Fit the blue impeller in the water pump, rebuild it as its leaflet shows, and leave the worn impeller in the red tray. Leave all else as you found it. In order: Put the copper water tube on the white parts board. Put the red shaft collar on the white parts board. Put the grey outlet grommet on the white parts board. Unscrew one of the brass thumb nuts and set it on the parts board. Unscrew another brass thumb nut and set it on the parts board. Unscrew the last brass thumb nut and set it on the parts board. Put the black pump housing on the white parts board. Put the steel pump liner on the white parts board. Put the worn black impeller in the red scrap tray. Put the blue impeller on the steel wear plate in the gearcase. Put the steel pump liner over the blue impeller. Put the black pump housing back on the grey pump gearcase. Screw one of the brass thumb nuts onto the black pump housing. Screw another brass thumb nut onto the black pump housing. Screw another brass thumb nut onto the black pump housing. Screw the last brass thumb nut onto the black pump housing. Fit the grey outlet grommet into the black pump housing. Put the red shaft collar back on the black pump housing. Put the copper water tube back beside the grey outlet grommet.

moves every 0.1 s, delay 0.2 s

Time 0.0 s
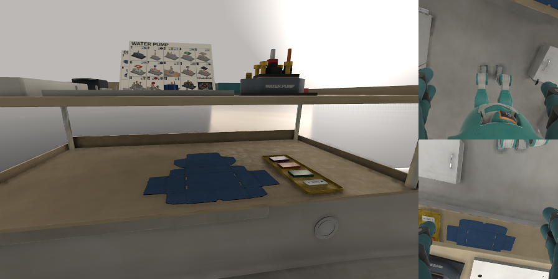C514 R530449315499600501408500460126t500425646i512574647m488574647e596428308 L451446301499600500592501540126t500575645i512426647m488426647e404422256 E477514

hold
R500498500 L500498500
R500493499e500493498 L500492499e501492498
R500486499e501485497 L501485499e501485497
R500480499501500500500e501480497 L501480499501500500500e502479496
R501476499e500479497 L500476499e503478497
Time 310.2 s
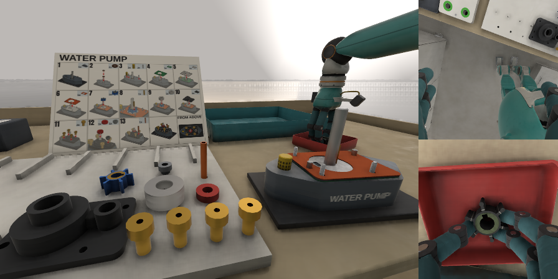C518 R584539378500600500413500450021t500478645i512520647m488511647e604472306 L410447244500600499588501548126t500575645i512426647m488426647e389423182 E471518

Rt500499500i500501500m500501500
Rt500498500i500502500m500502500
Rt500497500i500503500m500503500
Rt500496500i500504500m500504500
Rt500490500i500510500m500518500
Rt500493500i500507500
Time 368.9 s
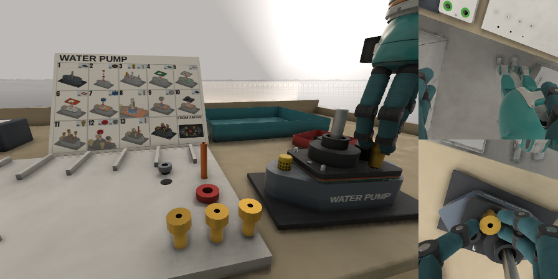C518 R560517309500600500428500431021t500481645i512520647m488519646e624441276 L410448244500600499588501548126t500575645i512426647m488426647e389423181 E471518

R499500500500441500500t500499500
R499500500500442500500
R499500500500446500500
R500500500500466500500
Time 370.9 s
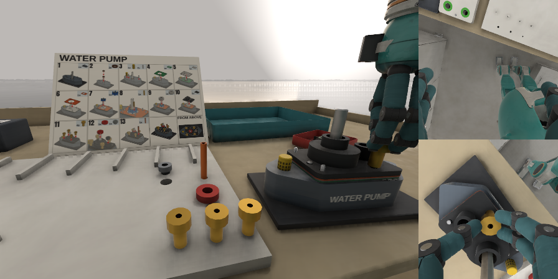C518 R560518309500600500434500425015t500484644i512516646m488517646e624440276 L410448244500600499588501548126t500575645i512426647m488426647e389423181 E471518

R500500499500555499500
R500500500500534500500
hold
R500500501500502500500
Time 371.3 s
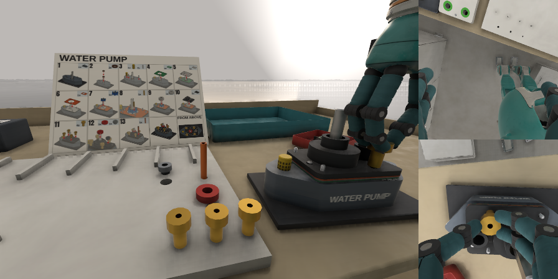C518 R560518309500600500400500497015t500484644i512516646m488517646e624439276 L410448244500600499588501548126t500575645i512426647m488426647e389423181 E471518

hold
hold
R500500500500499500500t500511495i500492497m500492497
R500500500500495500500t500504499i500497499m500497499
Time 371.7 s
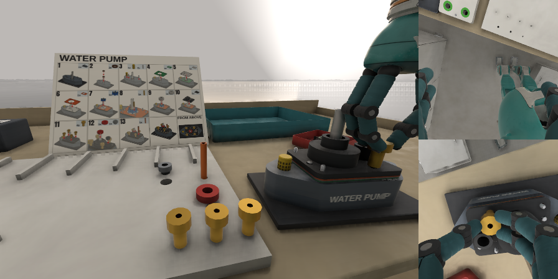C518 R560518309500600500400500502015t500484644i512516646m488517646e624439276 L410448244500600499588501548126t500575645i512426647m488426647e389423181 E471518

R500500501500483500500t500499500i500501500m500501500
R500500501500469500500t500498500i500502500m500502500
R499500501500455500500
R499500501500446500500
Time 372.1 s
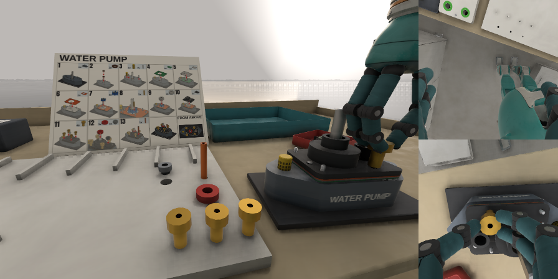C518 R560517309500600500403500476019t500482645i512518646m488518646e624439276 L410448244500600499588501548126t500575645i512426647m488426647e389423181 E471518

R500500501500442501500m500499500
R500500500499442501500
R499500500499442500500
R499500500500442500500
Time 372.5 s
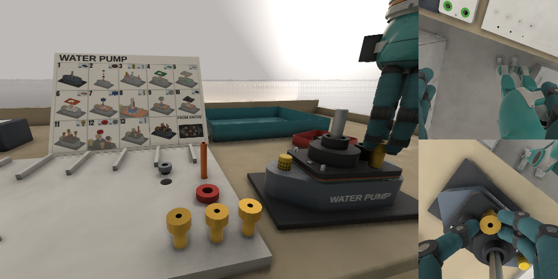C518 R560517309499600500445500417021t500481645i512519646m488519646e624440276 L410448244500600499588501548126t500575645i512426647m488426647e389423181 E471518

R499500501500442501500
R499500500500446501500
R500500500500466500500
hold
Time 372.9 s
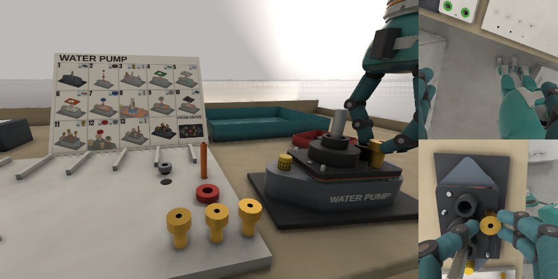C518 R559517309500600500529500404021t500481645i512519646m488519646e624441277 L410448244500600499588501548126t500575645i512426647m488426647e389423181 E471518

hold
R500500500500500500500
hold
Rt500502501i500501501m500501501
R500500500500501500500t500502500i500498500m500499500
R500500500500502500500t500508497i500493498m500493498
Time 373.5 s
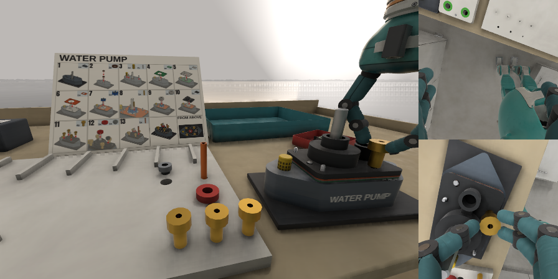C518 R559517309500600500548500412021t500481645i512519646m488519646e624441277 L410448244500600499588501548126t500575645i512426647m488426647e389423181 E471518

R500500500500503500500t500514494i500488496m500488496
R500500500500505500500t500514494
R500500500500516500500t500515494i500488496m500488496
R500500500500529500500
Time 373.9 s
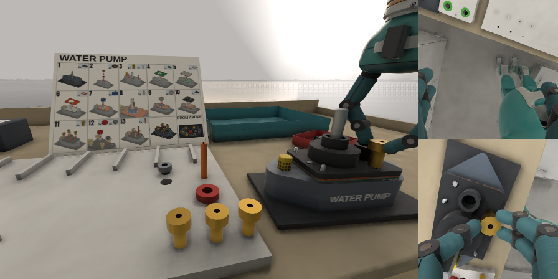C518 R559517309500600500543500410016t500484644i512517646m488517646e624441277 L410448244500600499588501548126t500575645i512426647m488426647e389423181 E471518

R500500500500543500500
R500500500500553500500
R500500500501558499500e502501499
R500500499501558499500
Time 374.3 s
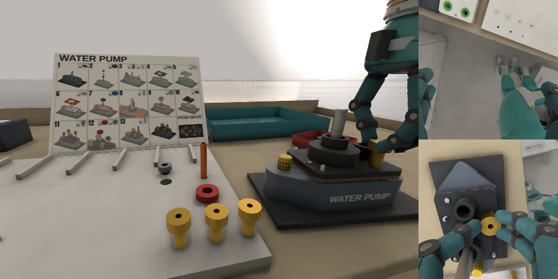C518 R559518309500600500483500401015t500484644i512516646m488516646e624440276 L410448244500600499588501548126t500575645i512426647m488426647e389423181 E471518

R500500499500559500500
R500500500500558500500
R500500500500558499500
R500500500501554499500
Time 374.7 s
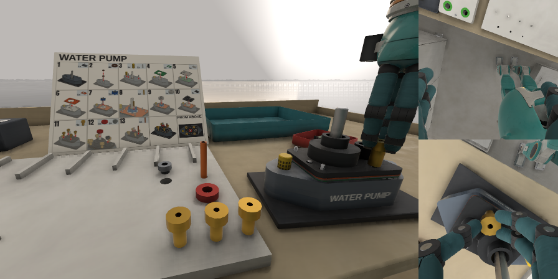C518 R560517309500600500419500442015t500484644i512516646m488516646e624440276 L410447244500600499588501548126t500575645i512426647m488426647e389423182 E471518

R500500500501535500500
hold
hold
hold
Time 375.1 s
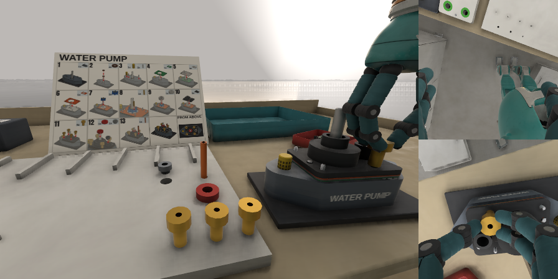C518 R560517309500600500400500501015t500484644i512516646m488516646e624439275 L410447244500600499588501548126t500575645i512426647m488426647e389423182 E471518

Rt500508497i500495498m500494498
R500500501500496500500t500499500i500499500m500499500
R500500501500483500500t500499500i500501500m500502500
R500500501500468500500t500498500i500502500m500502500
R500500501499455500500
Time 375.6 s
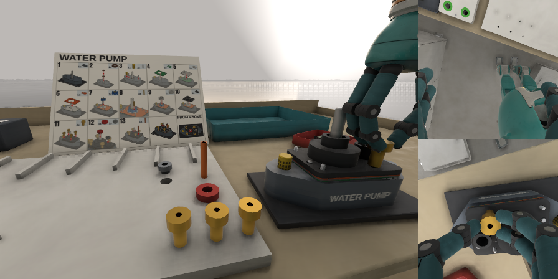C518 R560517309499600500401499489018t500482645i512518646m488517646e624439275 L410447244500600499588501548126t500575645i512426647m488426647e389423182 E471518

R499500501499447500500
R499500500500443500500
R499500500500442500500
R499500500500442500500
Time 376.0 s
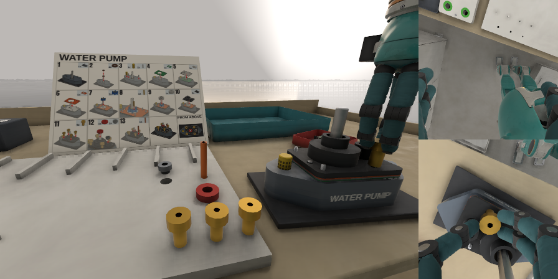C518 R560517309500600500428500431021t500481645i512519646m488518646e624440276 L410447244500600499588501548126t500575645i512426647m488426647e389423182 E471518

R499500501499441501500
R499500500499441501500
R499500500500445501500
R500500500500466500500
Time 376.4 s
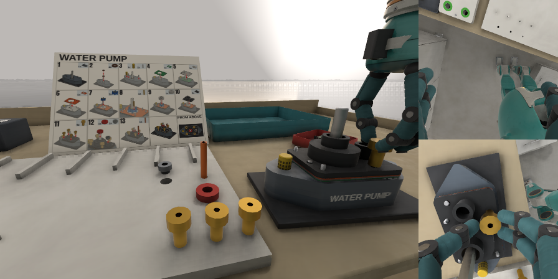C518 R559517309500600500519500402021t500481645i512519646m488519646e624441277 L410447244500600499588501548126t500575645i512426647m488426647e389423182 E471518

hold
R500500500500498500500
hold
hold
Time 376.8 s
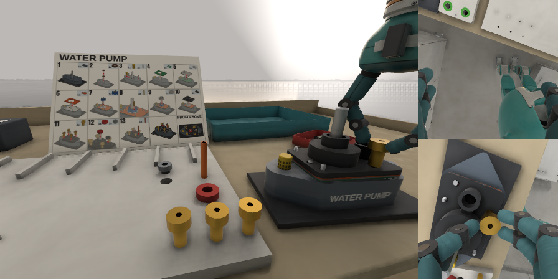C518 R559517309500600500548500412021t500481645i512519646m488519646e624441277 L410447244500600499588501548126t500575645i512426647m488426647e389423182 E471518

R500500500500502500500t500503501i500497501m500501501
R500500500500503500500i500496501
R500500500500503500500t500499500i500501500
R500500500500505500500t500505497i500497498m500495498
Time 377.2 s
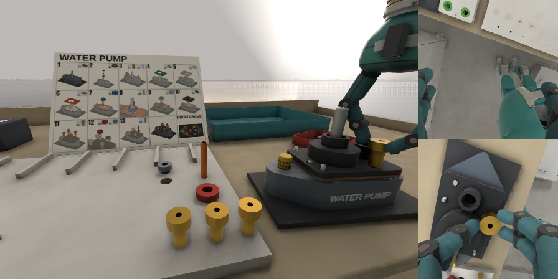C518 R559517309500600500546500411020t500481645i512518647m488520647e624441277 L410447244500600499588501548126t500575645i512426647m488426647e389423182 E471518

R500500500500516500500t500510495i500492496m500491496
R501500500500529500500t500513494i500490496m500489496
R501500500501543499500t500509497i500493498m500493498
R501500500501553499500
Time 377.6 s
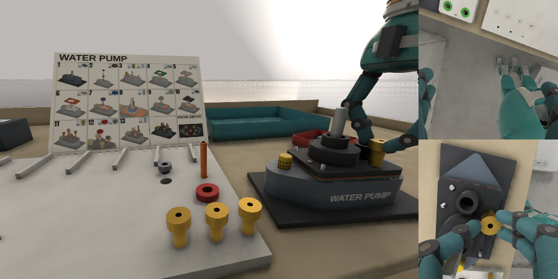C518 R559517309500600500529500404016t500483644i512516646m488517645e624441277 L410447244500600499588501548126t500575645i512426647m488426647e389423182 E471518

R501500500500557500500t500509497i500493498m500493498
R501500499500558500500t500511496i500491497m500491498
R501500499500558499500t500513495i500490497m500490497e501501500
R500500499500558499500t500514494i500490496
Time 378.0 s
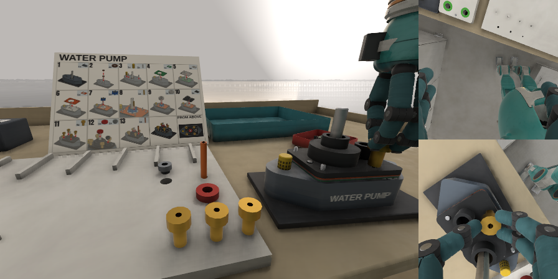C518 R560517309500600500452500412016t500484644i512516646m488517645e624440276 L410447244500600499588501548126t500575645i512426647m488426647e389423182 E471518

R500500499501559500500
R500500499501555500500
R500500500500533499500
R500500500500512500500
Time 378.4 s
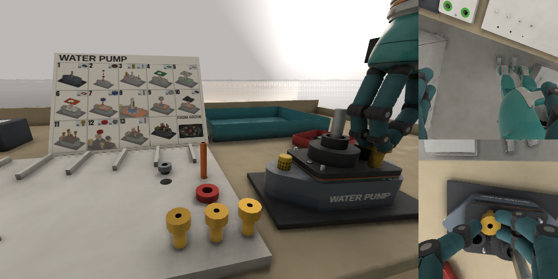C518 R560518309500600500400500491015t500484644i512516645m488516646e624439275 L410447244500600499588501548126t500575645i512426647m488426647e389423181 E471518

R500500500500502500500t500509497i500494498m500494498
Rt500510496i500493498m500493498
Rt500509497i500494498m500494498
Rt500507498i500495499m500496499
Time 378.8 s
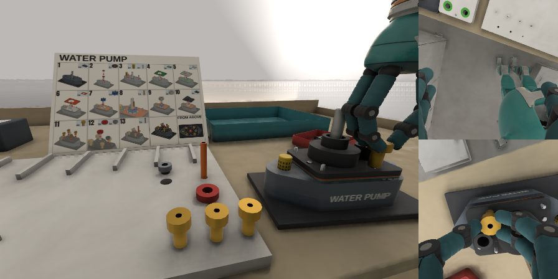C518 R560518309500600500400500501015t500484644i512516645m488516646e624439276 L410447244500600499588501548126t500575645i512426647m488426647e389423181 E471518

R500500500500499500500t500502499i500498499m500498499
R500500500500496500500t500499500i500501500m500501500
R500500500500483500500t500498500i500502500m500502500
R500500501500469500500
R500500501499455500500
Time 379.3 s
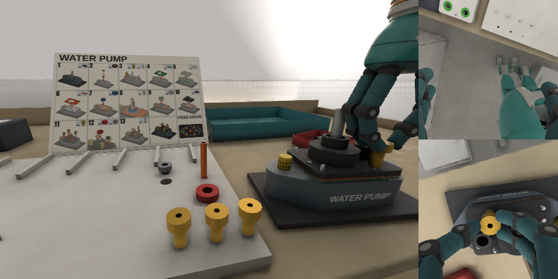C518 R560517309500600500401500490019t500482645i512518646m488518646e624440276 L410448244500600499588501548126t500575645i512426647m488426647e389423181 E471518

R499500501499446501500
R499500501500443501500
R500500501500442500500
R499500500500442500500
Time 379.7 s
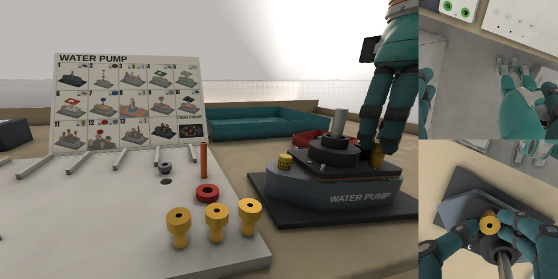C518 R560517309500600500428500431021t500481645i512519646m488519646e624440276 L410447244500600499588501548126t500575645i512426647m488426647e389423181 E471518

R499500500500442501500m500499500
R499500500499441501500
R499500500499445500500
R499500500500467500500
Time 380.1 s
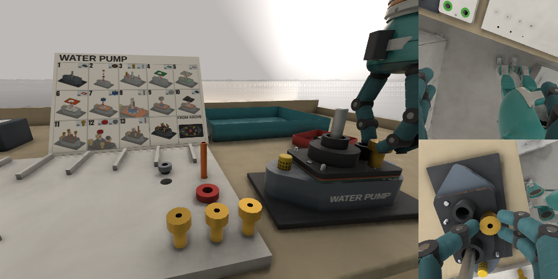C518 R559517309500600500508500400021t500481645i512519646m488519646e624441276 L410447244500600499588501548126t500575645i512426647m488426647e389423181 E471518

R500500500500488500500
hold
hold
R500500500501501500500t500503501i500497501m500497501
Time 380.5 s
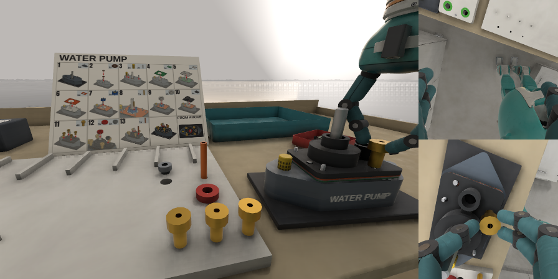C518 R559517309500600500548500412021t500481645i512519646m488518646e624441277 L410447244500600499588501548126t500575645i512426647m488426647e389423181 E471518

R500500500501502500500i500496501
R500500500500503500500t500501500i500499500m500499500
R500501500500506500500t500507496i500495497m500495497
R500501500500516500500t500514493i500490495m500490495
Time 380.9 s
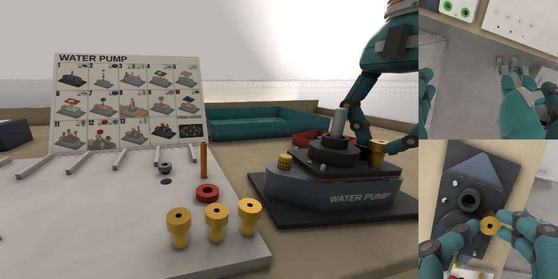C518 R559517309500600500546500411019t500482646i512518647m488517647e624441277 L410447244500600499588501548126t500575645i512426647m488426647e389423181 E471518

R500500500500529500500i500490496m500490496
R500499500500543500500t500514494i500490496
R501499500501553500500t500514494i500489496m500489496
R501499500501557500500
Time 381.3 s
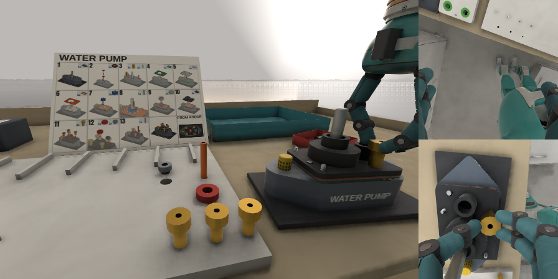C518 R559518309500600500514500401016t500484644i512517646m488516645e624441277 L410447244500600499588501548126t500575645i512426647m488426647e389423181 E471518

R501499500500559500500
R500499500500559500500
R500499499500559499500e501503501
R500499499500558499500
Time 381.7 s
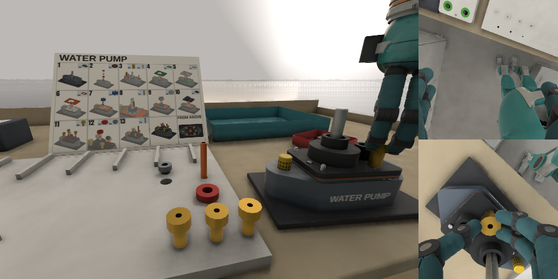C518 R560518309500600500434500425015t500484644i512516646m488516645e624440276 L410447244500600499588501548126t500575645i512426647m488426647e389423181 E471518

R500499499500554500500
R500499500501534500500
hold
R500499500500502500500
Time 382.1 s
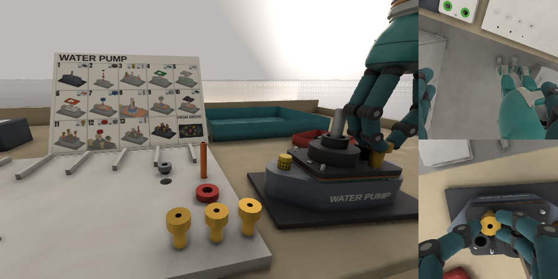C518 R560518308500600500400500497015t500484644i512516646m488516645e624440276 L410447244500600499588501548126t500575645i512426647m488426647e389423181 E471518

hold
hold
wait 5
R500498500500499500500t500507497i500494498m500495498
R500498501500496500500t500501500i500499500m500499500
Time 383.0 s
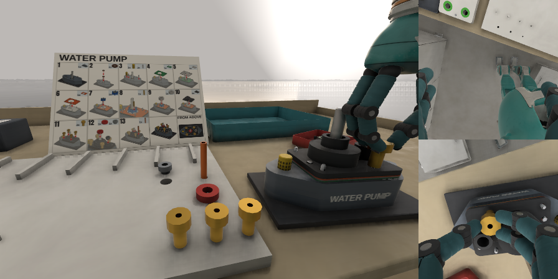C518 R560518309500600500400500501015t500484644i512516646m488516645e624439275 L410447244500600499588501548126t500575645i512426647m488426647e389423181 E471518

R500499501500483500500t500499500i500502500m500501500
R499499501500469500500t500498500m500502500
R499500500500456500500m500501500
R500500500499446500500
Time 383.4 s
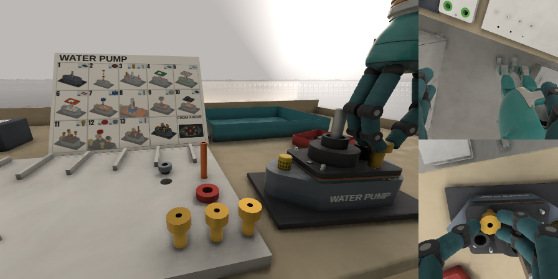C518 R560517309500600500401500483019t500482645i512518646m488517646e624440275 L410447244500600499588501548126t500575645i512426647m488426647e389423181 E471518

R500500500499442500500
R499500501500442500500
R499500501500441500500t500501500
R499500500499442500500
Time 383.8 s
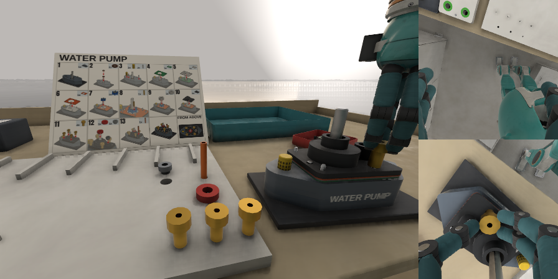C518 R559517309500600500454500411021t500481645i512519646m488518646e624441276 L410448244500600499588501548126t500575645i512426647m488426647e389423181 E471518

R500500500499441501500
R500500500500445501500
R499500500500467500500i500499500
R500500500500488500500
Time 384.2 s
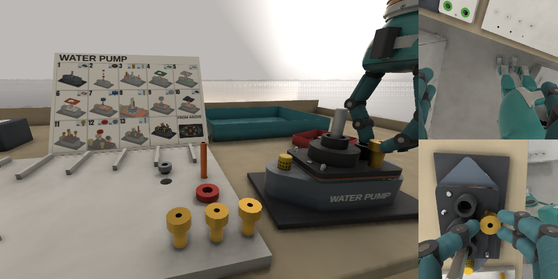C518 R559517309500600500538500407020t500481645i512519646m488518646e624441277 L410447244500600499588501548126t500575645i512426647m488426647e389423181 E471518

Rm500499499
hold
Rt500500499
hold
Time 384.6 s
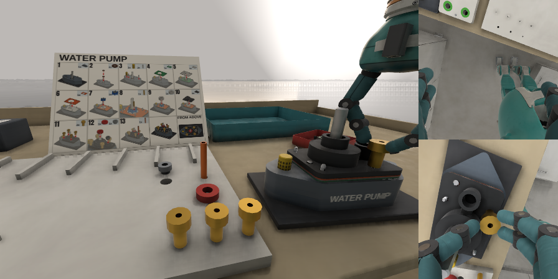C518 R559517309500600500548500412020t500481645i512519646m488519646e624441277 L410447244500600499588501548126t500575645i512426647m488426647e389423181 E471518

R500501500
Rt500501500
Rt500501500
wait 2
R500501500500501500500t500497501i500497501m500503501
R500501500500502500500
R500500500500503500500t500501500i500499500m500500501
R500500500500505500500t500509498i500495498m500494499
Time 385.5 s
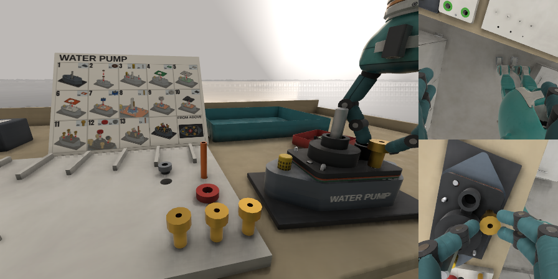C518 R559518309500600500546500411022t500480645i512518646m488520646e624441277 L410447244500600499588501548126t500575645i512426647m488426647e389423181 E471518

R500500501500516500500t500515495i500491496m500489497
R500500501500529500500t500512496
R500499500501542499500t500509497
R500499500501553499500m500491497
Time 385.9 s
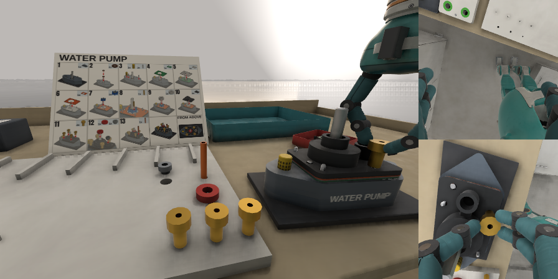C518 R559518309500600500529500404016t500484644i512516646m488518646e624441277 L410447244500600499588501548126t500575645i512426647m488426647e389423181 E471518

R500500500500558500500
R501499500500559500500t500510496i500491497m500491497
R500499499501558500500t500512496i500490497m500490497
R500500499501559499500t500513494i500489496m500488496
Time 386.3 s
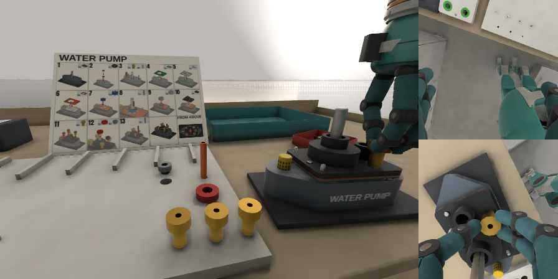C518 R560518309500600500452500412016t500483644i512516646m488517646e624440276 L410447244500600499588501548126t500575645i512426647m488426647e389423181 E471518

R500500499500559499500t500515494i500489496
R500500500500555500500
R500499500500533500500
R500499500500512500500
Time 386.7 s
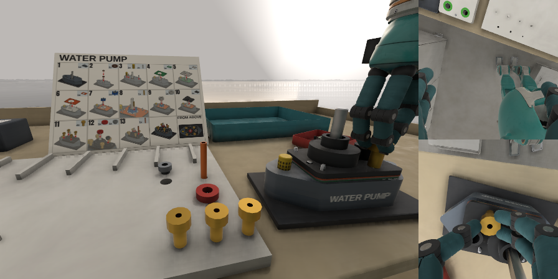C518 R560518309500600500404500472015t500483644i512515646m488517646e624440276 L410447244500600499588501548126t500575645i512426647m488426647e389423182 E471518

Rt500512495i500491497m500491497
Rt500509497i500493498m500493498
Rt500507497i500495498m500495498
R500500500500499500500t500503499i500498499m500498499
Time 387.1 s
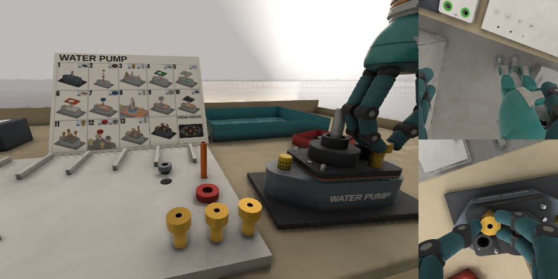C518 R560518309500600500400500502016t500483645i512516646m488517646e624439276 L410447244500600499588501548126t500575645i512426647m488426647e389423181 E471518

R500500501500495500500t500499500i500501500m500501500
R500500501500483500500t500498500i500502500m500502500
R500500501500469500500
R500500501500455500500
R499500500499446500500m500499500
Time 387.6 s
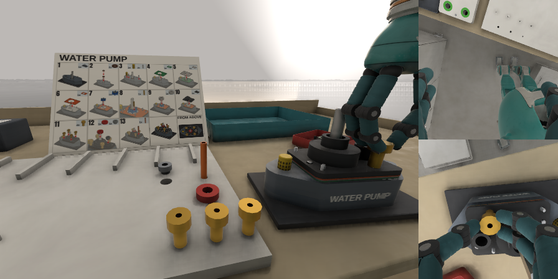C518 R560518309500600500401500483020t500481645i512518646m488519646e624439276 L410447244500600499588501548126t500575645i512426647m488426647e389423182 E471518

R499500500499442500500m500499500
R500500501500442501500
R499500501500442501500
R499500500500441500500
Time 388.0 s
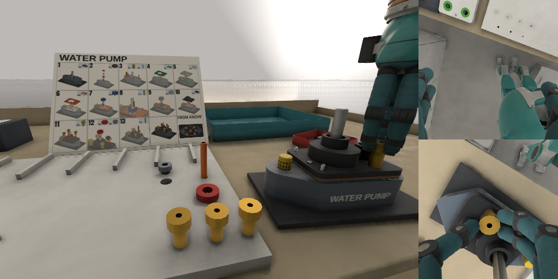C518 R560518309500600500436500423021t500481645i512518646m488519646e624440277 L410447244500600499588501548126t500575645i512426647m488426647e389423182 E471518

R499500500500442500500
R499500500499447500500
R500500500499466500500
hold
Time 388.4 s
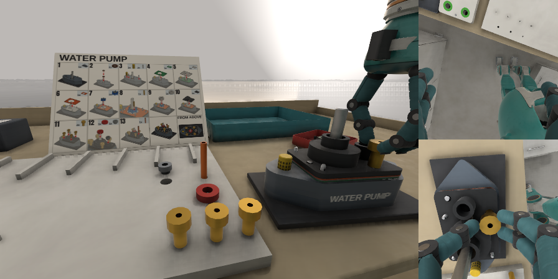C518 R559518309500600500519500402021t500481645i512519646m488518646e624441277 L410447244500600499588501548126t500575645i512426647m488426647e389423182 E471518

hold
hold
Rt500499500m500501500
R500500500501502500500t500504499i500497499m500497499
R500500500501503500500t500510497i500492498m500493498
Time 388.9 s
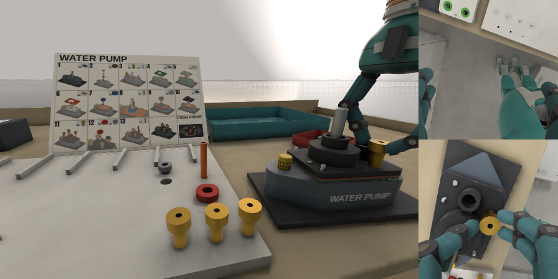C518 R559518309500600500547500412021t500481645i512519646m488518646e624441277 L410447244500600499588501548126t500575645i512426647m488426647e389423182 E471518

R500500500500505500500t500515494i500488496m500488496
R500500500500516500500t500511496i500490497m500491497
R500500500500529500500t500512496i500490497m500490497
R500500500500543500500
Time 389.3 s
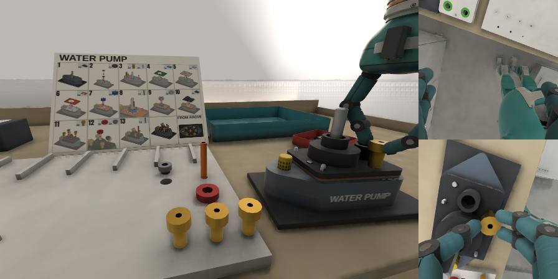C518 R559518309500600500543500410016t500484644i512516646m488517646e624441277 L410447244500600499588501548126t500575645i512426647m488426647e389423182 E471518

R500500500500553500500t500513495i500489497m500490497e502501499
R501500500501557500500i500489496
R500500500501558500500t500514494i500488496m500489496
R500500499500559499500
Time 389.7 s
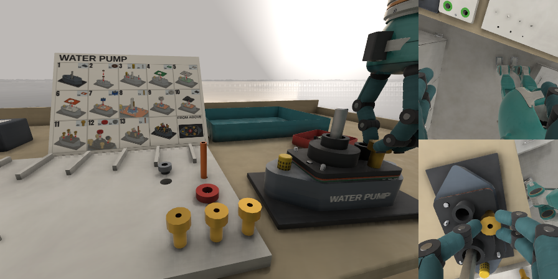C518 R559518309500600500483500401015t500484645i512516646m488516646e624441277 L410447244500600499588501548126t500575645i512426647m488426647e389423182 E471518

R500500499500559500500
R500500500500559500500t500515494i500489496
R500500500500554500500
R500500500500533500500
